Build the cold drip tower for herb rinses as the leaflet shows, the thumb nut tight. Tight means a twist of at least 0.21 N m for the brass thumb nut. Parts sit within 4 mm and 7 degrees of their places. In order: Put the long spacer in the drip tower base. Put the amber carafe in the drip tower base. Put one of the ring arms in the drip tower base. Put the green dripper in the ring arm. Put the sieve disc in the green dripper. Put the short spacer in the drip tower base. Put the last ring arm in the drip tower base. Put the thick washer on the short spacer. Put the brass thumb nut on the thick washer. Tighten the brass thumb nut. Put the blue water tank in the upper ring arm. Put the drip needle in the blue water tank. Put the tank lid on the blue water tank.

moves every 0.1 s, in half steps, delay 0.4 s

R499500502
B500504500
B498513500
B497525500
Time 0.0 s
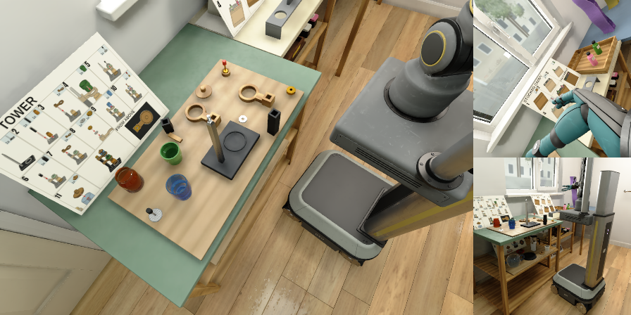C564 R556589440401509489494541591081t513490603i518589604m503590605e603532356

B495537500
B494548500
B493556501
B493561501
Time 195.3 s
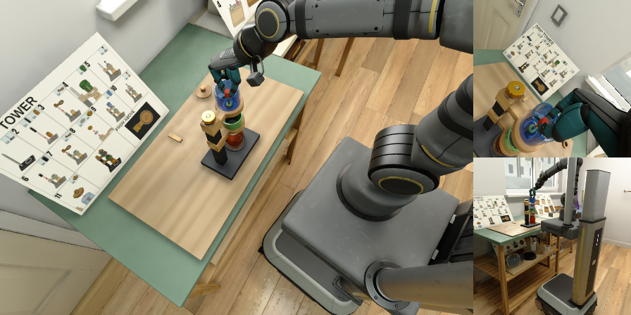C564 R486614350498600496409500542005t517525605i516548607m505538552e573543300

Rt498497500i498507499m500499505
Rt498500500i497505499m500498506
Rt498503500m500499506
Rt498504500i497500500m500500505
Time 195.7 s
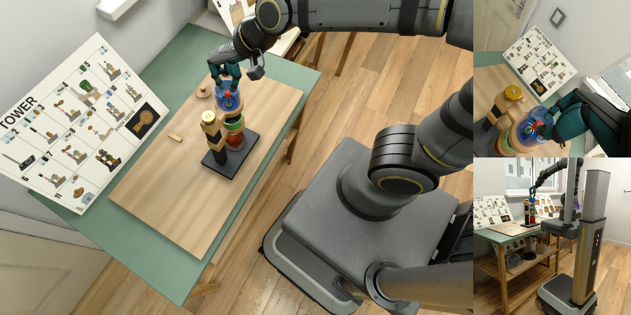C564 R486610350498600496409500542009t516522605i518550607m505538553e574543299

hold
R496498514496502502500t499495500i498506500m500501502
R492492537490504506500t499489500i499512500
R484498567474508513500t500489500m500500501
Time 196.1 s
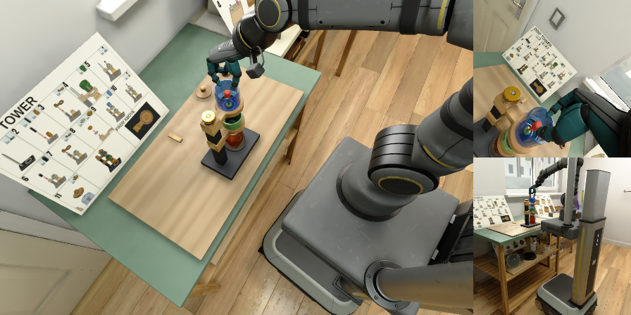C564 R486609350498600496409500542010t514523605i514555606m505536560e574543299

R479512596460514521500
R478540610451522529500
R481570609447532536500
R487598599446538541500
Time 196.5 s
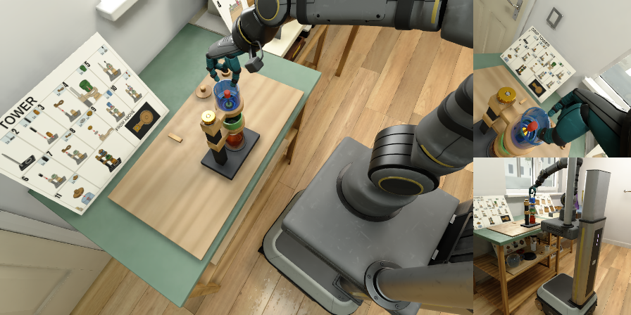C564 R485609355495599489410500544022t512516605i513564606m505537562e570543302

R491618592447542543500e392554594
R490630589452542544500e402572605
R485636589460540541500
R476634593468536535500
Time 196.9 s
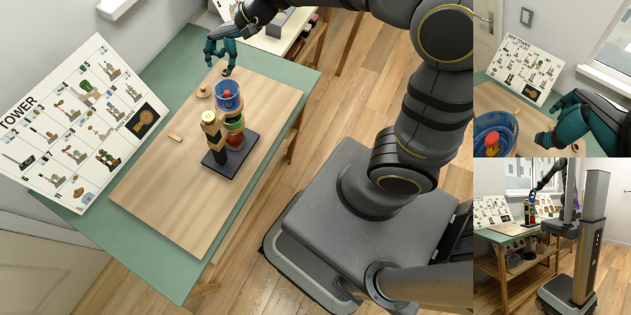C564 R481618371474589462418500558026t513513605i512567606m505537562e551546313

R465628595479528525500
R456620595489522515500
R451610592496516507500
R451594576
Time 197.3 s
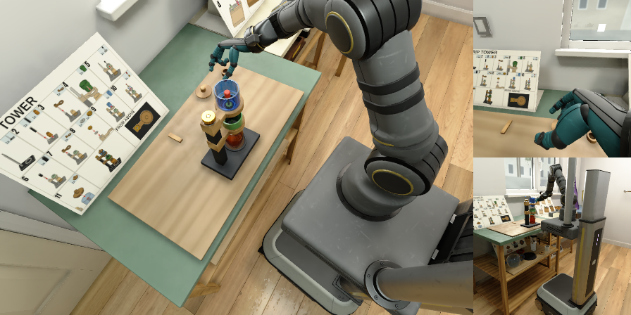C564 R477640386445568451433500574026t513512605i512567606m505536562e535560332

R457572549500508500500
R468548523
R482526508
hold
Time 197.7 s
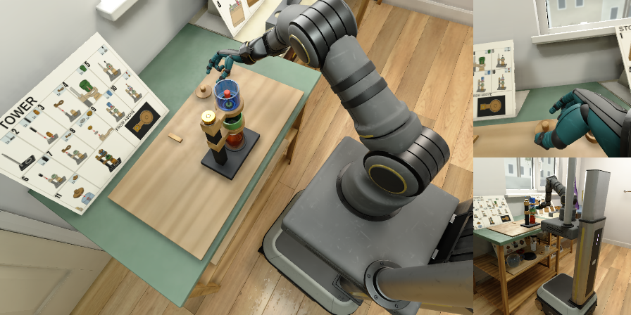C564 R469658402437562453441500580026t513512605i512567606m505536562e529581346

hold
hold
hold
R491510492
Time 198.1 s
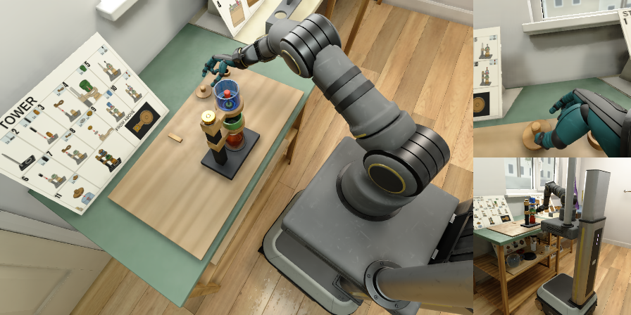C564 R465665405436562455442500582026t513512605i512567606m505536562e528587349

R479522485
R473530479
R473530482
R482520487
R491510492
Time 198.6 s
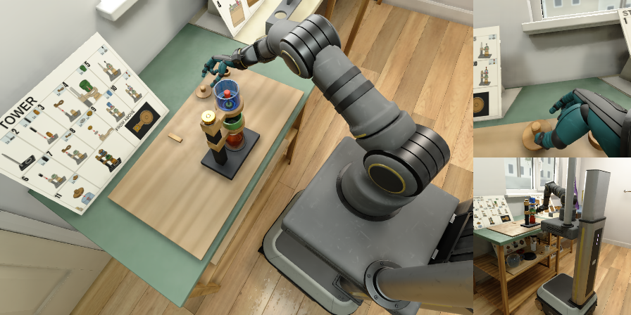C564 R464666404436562455442500582026t513512605i512567606m505536562e527588348

hold
hold
hold
Rt500504500i500497500
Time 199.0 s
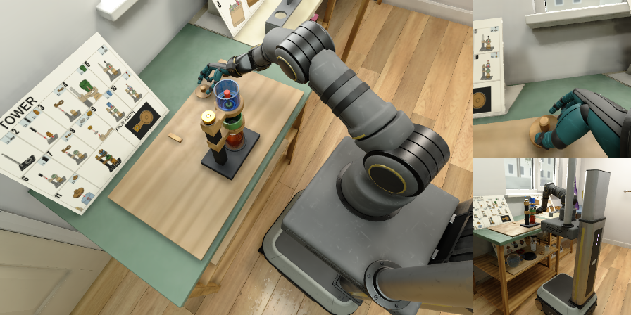C564 R460670402436562455442500582026t513512605i512567606m505536562e525590348

Rt500506500i500494500
Rt500506500i500494500
Rt500505500i500493500
Rt500505500i500493500
Rt500505500i500493500
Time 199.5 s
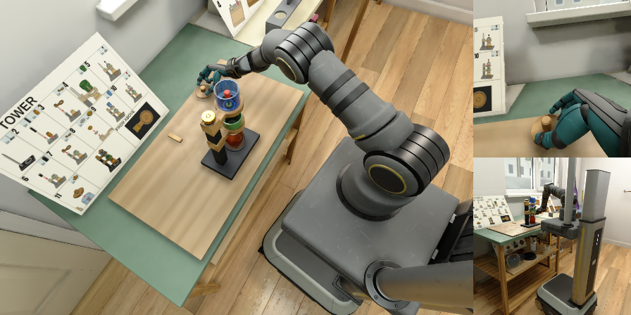C564 R460671401436562455442500582024t513514605i512565606m505536562e525590348

Rt500505500i501493500
Rt500505500i501493500
Rt500505500i501493500
Rt499505500
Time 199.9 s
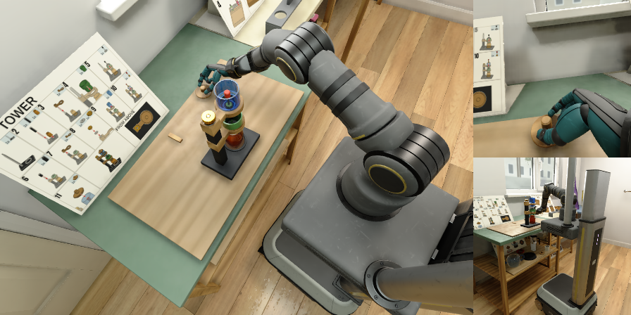C564 R460670401436562455442500582014t513520605i513557606m505536562e525590348

R500500500t500506498i501493497
Rt501512496i502487495m500500498
R500496500t502517494i503482492m500500497
R503476499i503483493
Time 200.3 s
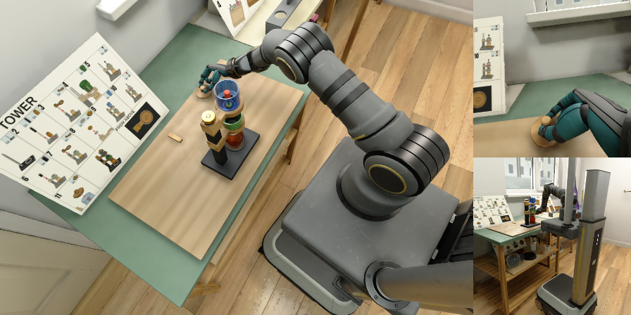C564 R460670401436562455442500582007t513524605i513551607m505536562e525590348

R505450496501498498500t502517494m500500497e498462480
R514414485501496498500m500500497
R524388475500494500500
R533368466500494500500
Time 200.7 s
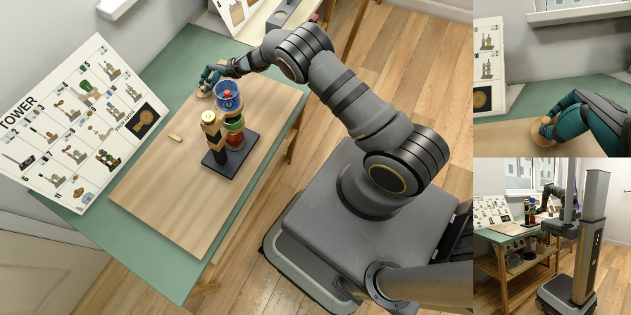C564 R460670401436562455442500582005t513525605i514550606m505537560e525590348

R538358462500492500500i500483493m500500497
R540354456500490500500
R538356450497488501500
R539360441497488501500t504517495m500501498
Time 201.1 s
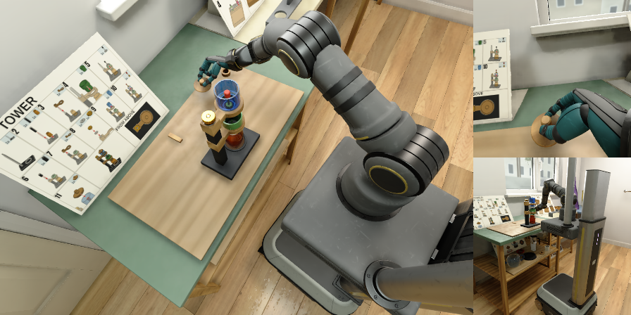C564 R462656398437563454441500581005t512526604i516550606m505537557e528576342

R538364430498486499500
R539374414500482500500
R538388399500480500500
R539406386498478499500
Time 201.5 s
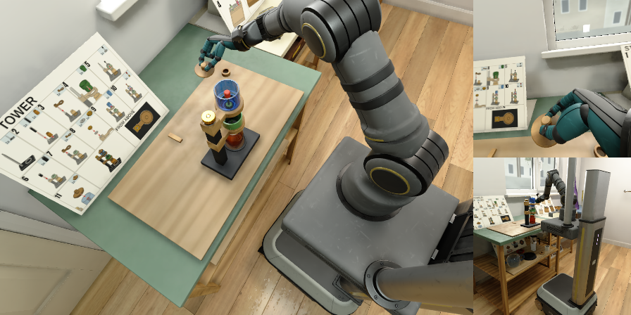C564 R469631391439563451437499578005t512525604i515550606m505537554e536559331

R540422375498478499500
R547444375498482499500
R552464382500486500500
R545492411
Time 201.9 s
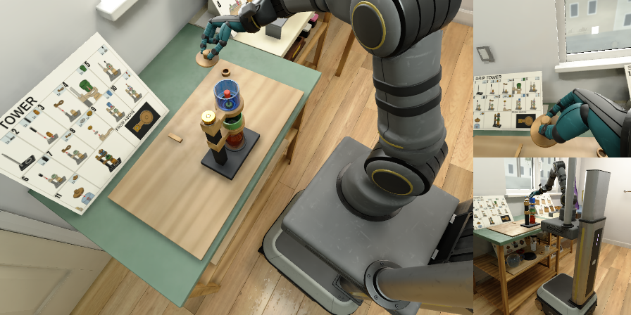C564 R475611376444563446430499572006t514525605i515550606m505538553e550547317

R532512440
R517516471
R507510488
hold
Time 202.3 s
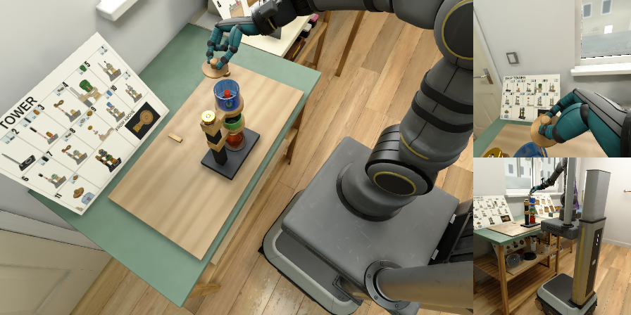C564 R483601355449563441424499565006t514525605i515550606m505538553e567543304

hold
hold
R500508504497500494500
R499516506494500490500
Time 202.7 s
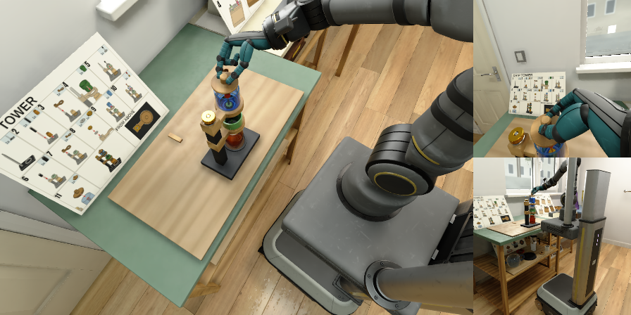C564 R487603349450563441423499564006t514525605i515550606m505538553e570543302

R497520505
R498518503
R500516500t504517494m500500499
R500514500
hold
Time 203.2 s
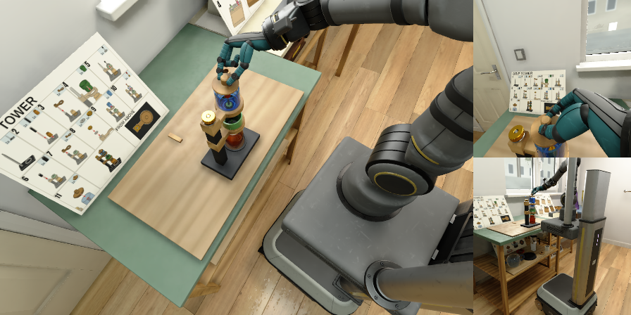C564 R487605350452563439423503564006t514525605i515550606m505538553e568543304

hold
R501502503
hold
hold
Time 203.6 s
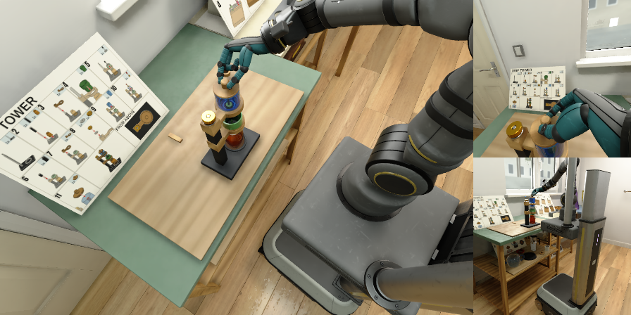C564 R487608349453563439423504564006t515525605i515550606m505538552e567543304

hold
Rt501509497i500492497
Rt500499500i500499500
Ri500501500
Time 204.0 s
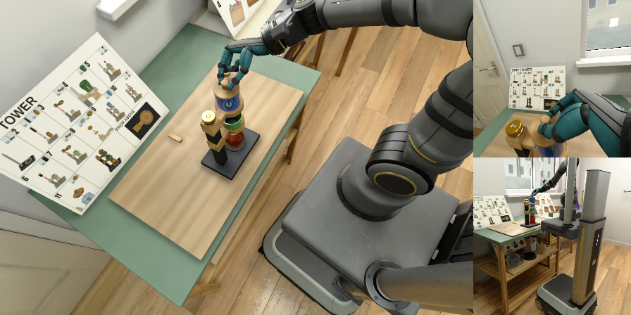C564 R487608350453564439423504564006t515525605i515550606m505538552e567543304

Rt500499500i500502500
Rt500499500i500502500
R501498503t500498500i500503500
R513488517t500492500i500510500m500499504
R528470532t499488500i499514500m500499505
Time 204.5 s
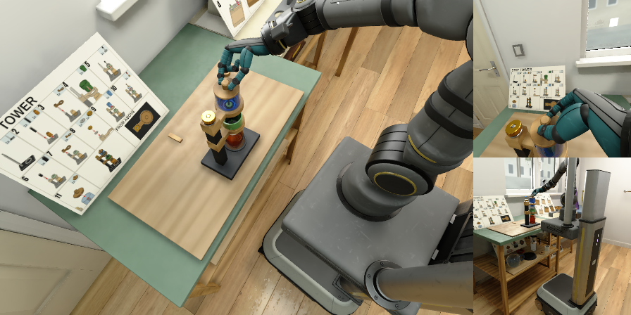C564 R487608350453564439423504564009t515523605i515551606m505538552e567543304

R544438544t499484500i499518500
R552406542t498485500i498516500m500500505
R552380530t499491500m500500505
R547374515i499505499
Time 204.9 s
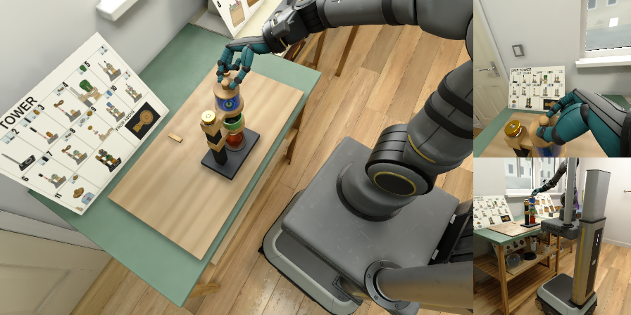C564 R489607352453564439423504564019t515517605i514560606m505537555e567543304

R536390505m500500503
R525416501
R513452501
R506478501
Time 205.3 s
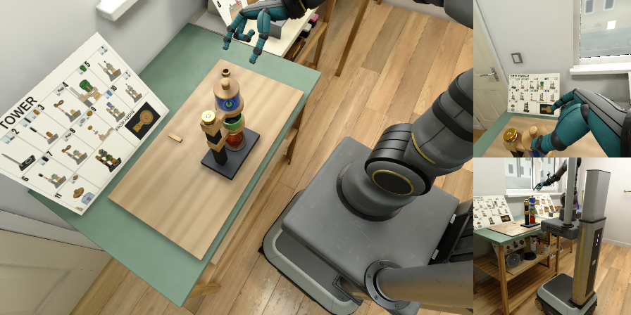C564 R497589357453564439423504564040t513504605i513575606m505536561e572543301

hold
hold
hold
hold
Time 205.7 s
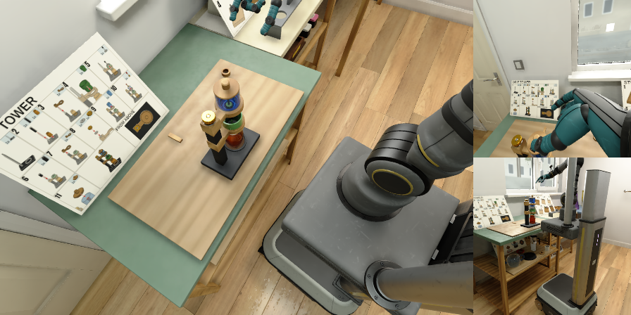C564 R500578357453564439423504564040t513503605i513575605m505536562e575543299

hold
hold
hold
hold
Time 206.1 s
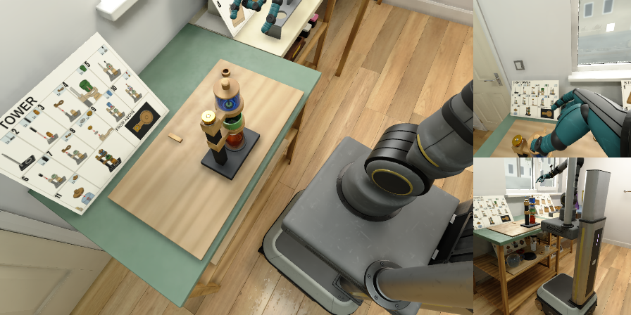C564 R501578357453564439423504564040t513503605i513575605m505536562e575543299

hold
hold
hold
hold
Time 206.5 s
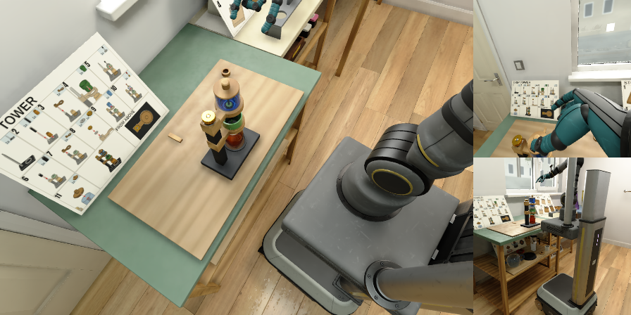C564 R501578357453564439423504564040t513503605i513575605m505536562e575543299

done
